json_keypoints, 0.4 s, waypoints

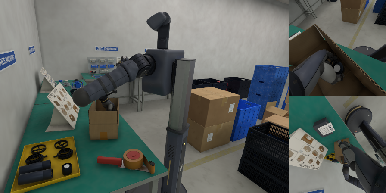R 621 -112 359, 20 97 -10, -41 -1 -91, 30, tips 56 104 74, 27 144 97, 4 153 102, -18 145 98, -40 121 88. L 330 154 113, -41 13 -91, -36 89 28, 39, tips 15 -19 124, 21 -71 125, 4 -73 125, -13 -66 122, -28 -68 109. Base. Camera -443 957 625, 51 -81 -30, -84 -55 5
{"right": {"points": [596.9, -229.0, 371.1, 631.3, -111.8, 381.8, 611.1, -112.3, 336.4], "thumb": [56.0, 103.8, 74.4], "index": [27.0, 143.8, 96.5], "middle": [4.2, 153.1, 102.2], "ring": [-17.9, 144.5, 97.6], "little": [-39.7, 120.9, 87.9]}, "left": {"points": [378.5, 138.9, 221.6, 319.2, 180.0, 121.3, 340.2, 127.8, 104.7], "thumb": [15.3, -18.6, 124.1], "index": [20.7, -71.2, 125.2], "middle": [3.5, -73.4, 125.4], "ring": [-12.5, -65.8, 121.9], "little": [-27.6, -68.1, 109.2]}, "base": [0.0, 0.0, 0.000]}

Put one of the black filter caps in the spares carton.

{"right": {"points": [596.8, -230.1, 370.7, 630.8, -112.9, 381.7, 611.2, -113.3, 336.8], "thumb": [56.0, 104.0, 74.4], "index": [27.6, 142.9, 97.3], "middle": [4.2, 152.6, 102.8], "ring": [-18.0, 144.5, 97.5], "little": [-40.3, 123.5, 84.2]}, "left": {"points": [378.8, 140.0, 150.2, 322.1, 173.4, 47.5, 338.3, 134.5, 35.3], "thumb": [16.6, -38.0, 120.1], "index": [21.0, -59.2, 122.0], "middle": [4.3, -64.1, 122.9], "ring": [-12.6, -66.7, 121.9], "little": [-27.5, -68.0, 109.2]}, "base": [0.0, 0.0, -0.001]}
